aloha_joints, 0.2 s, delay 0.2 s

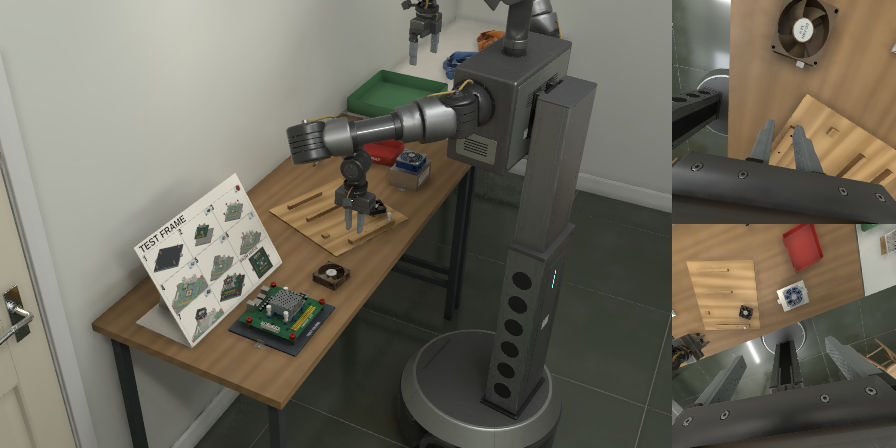R joints 154 11 -121 121 -42 46 -158, 376 -90 490, 0 0 -100, 0 -100 0, 110. L joints 84 51 -118 133 -67 -25 83, 331 323 102, 0 0 -100, 99 11 0, 26. Torso joints 854. Base. Camera -740 1876 1400, 49 -67 -56, -80 -59 1
[1.458, 0.898, -2.059, 2.315, -1.176, -0.437, 1.455, 0.24, 2.690, 0.199, -2.117, 2.116, -0.731, 0.798, -2.753, 1.00, 0.854, 0.000, 0.000, 0.000]

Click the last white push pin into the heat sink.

[1.448, 0.430, -2.039, 2.301, -1.248, -0.426, 1.927, 0.24, 2.690, 0.200, -2.116, 2.118, -0.730, 0.797, -2.752, 1.00, 0.854, 0.000, 0.000, 0.000]
